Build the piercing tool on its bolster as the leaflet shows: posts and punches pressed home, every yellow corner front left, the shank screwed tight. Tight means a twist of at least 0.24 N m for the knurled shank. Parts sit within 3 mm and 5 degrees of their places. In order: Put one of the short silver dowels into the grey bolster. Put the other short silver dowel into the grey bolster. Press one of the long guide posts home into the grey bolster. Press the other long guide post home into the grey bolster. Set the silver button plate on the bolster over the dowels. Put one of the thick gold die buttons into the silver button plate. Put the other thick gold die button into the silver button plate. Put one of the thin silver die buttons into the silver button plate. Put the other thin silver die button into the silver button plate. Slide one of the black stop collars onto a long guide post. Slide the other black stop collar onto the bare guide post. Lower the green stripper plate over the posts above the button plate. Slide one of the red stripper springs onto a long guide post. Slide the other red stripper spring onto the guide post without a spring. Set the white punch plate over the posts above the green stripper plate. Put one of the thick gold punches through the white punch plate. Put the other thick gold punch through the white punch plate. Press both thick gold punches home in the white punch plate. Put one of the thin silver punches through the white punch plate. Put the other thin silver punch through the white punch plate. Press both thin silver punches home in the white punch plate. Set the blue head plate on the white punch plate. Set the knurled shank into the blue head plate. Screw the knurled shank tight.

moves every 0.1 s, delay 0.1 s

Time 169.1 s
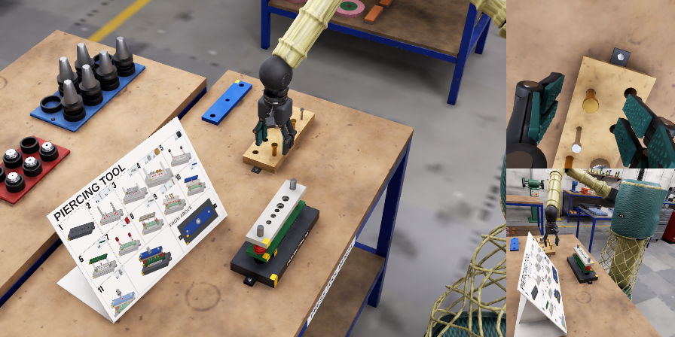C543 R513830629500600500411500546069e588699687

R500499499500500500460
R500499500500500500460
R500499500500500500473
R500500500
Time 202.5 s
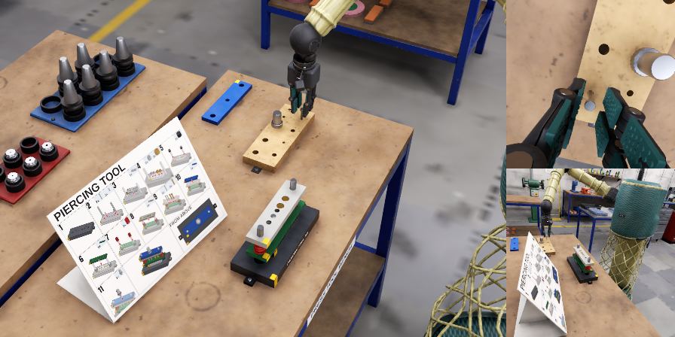C543 R534830668500600500412500547013e617698712

hold
hold
R501496499
R501490499
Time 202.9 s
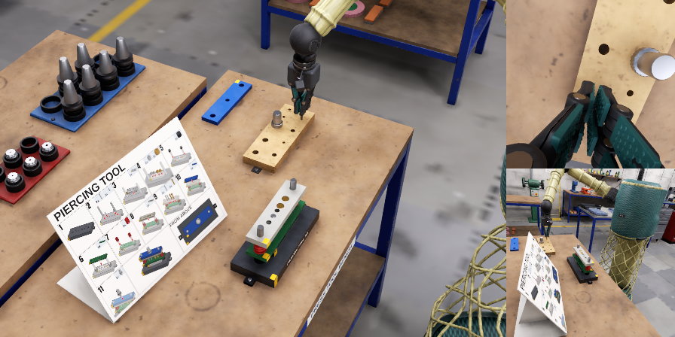C543 R534830668500600500412500547005e617698712

R500481499e509495503
R500472499
R498466491
R495464476
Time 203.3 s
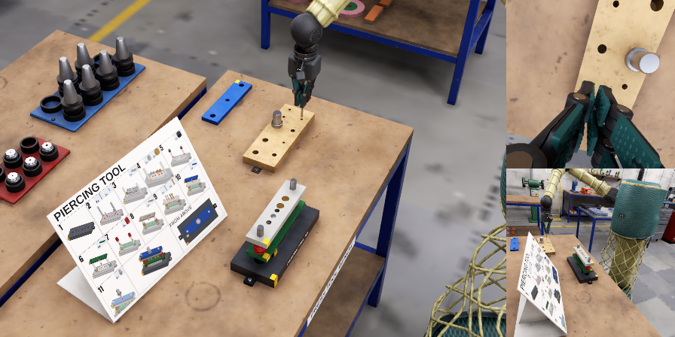C543 R534819667499600500412500547005e622693713

R491466460e489481483
R488470448e480481476
R488475442e475481471
R488478440e473482468
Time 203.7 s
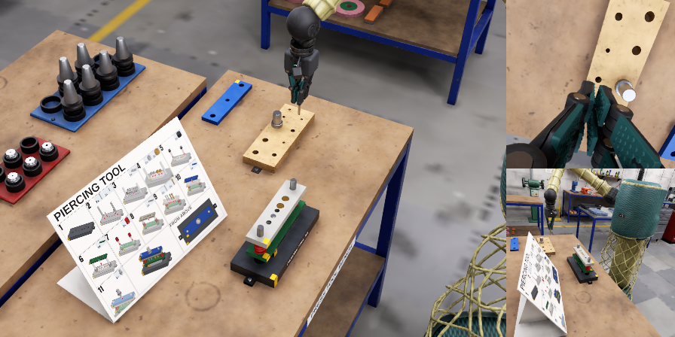C543 R530807650500600501412500547005e617687706

R487481439e472484466
R487483438e471486464
R487485438e471488462
R487487438e472489461
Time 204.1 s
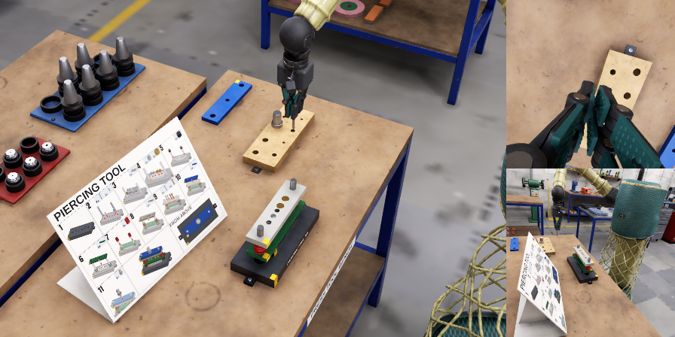C543 R524798620500600501412500547005e601678686

R487489438e472492459
R486489438e474493458
R486491438e474496457
R487493437e475498456
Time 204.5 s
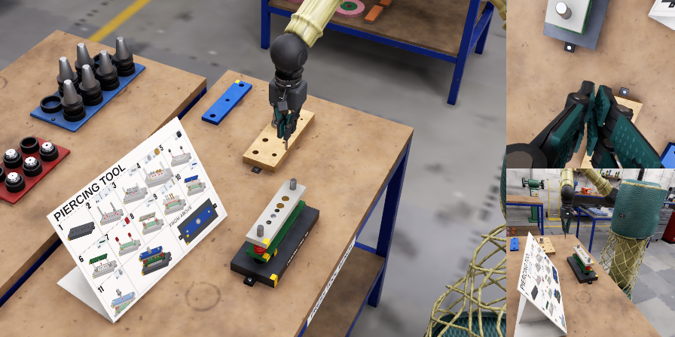C543 R518793593500600501412500547005e589675667

R487494437e476500455
R487495438e477501454
R487498439e478504454
R487501441e480507455
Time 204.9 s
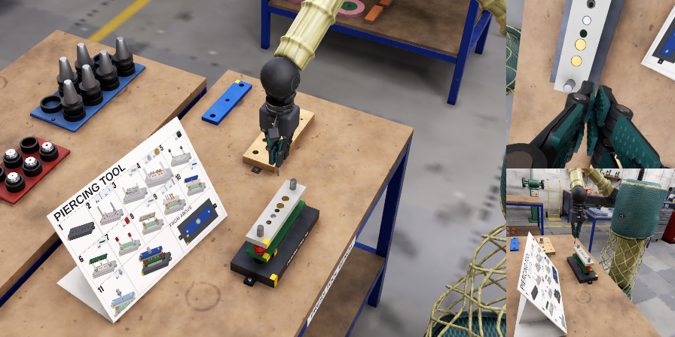C543 R514792569501600501412500547005e581675651

R489504447e482509458
R491507455e485510464
R493511466
R495515477
